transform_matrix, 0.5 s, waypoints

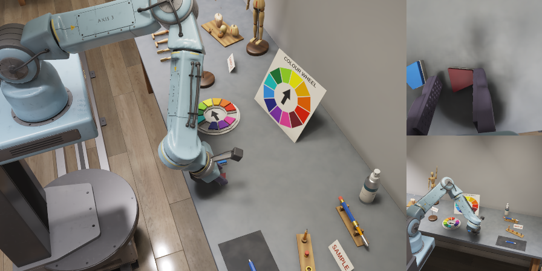R 462 -335 680, 50 -3 -86, -7 -100 -1, 39. Camera 271 -939 1576, 16 64 -75, 95 -32 -7
matrix: 0.863 -0.067 0.501 0.462 -0.061 -0.998 -0.028 -0.335 0.502 -0.007 -0.865 0.680; gripper: 0.039

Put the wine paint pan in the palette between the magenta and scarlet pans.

matrix: 0.863 -0.059 0.501 0.462 -0.052 -0.998 -0.028 -0.334 0.502 -0.001 -0.865 0.670; gripper: 0.025
